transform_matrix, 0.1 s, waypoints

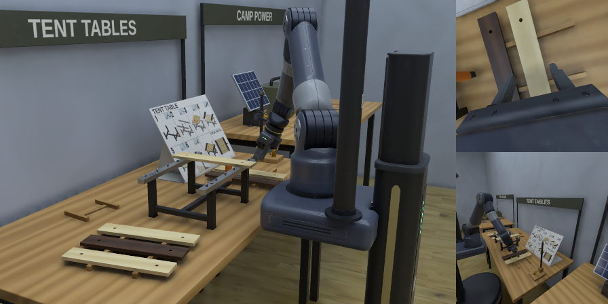R 384 -334 75, 43 3 -90, 4 -100 -2, 68. Base. Camera -316 1261 563, 44 -86 -26, -89 -46 0
matrix: 0.902 0.037 0.430 0.384 0.025 -0.999 0.032 -0.334 0.431 -0.018 -0.902 0.075; gripper: 0.068
base: 0.000 0.000 0.000

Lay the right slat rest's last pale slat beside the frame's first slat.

matrix: 0.898 0.036 0.438 0.405 0.029 -0.999 0.024 -0.333 0.439 -0.009 -0.898 0.035
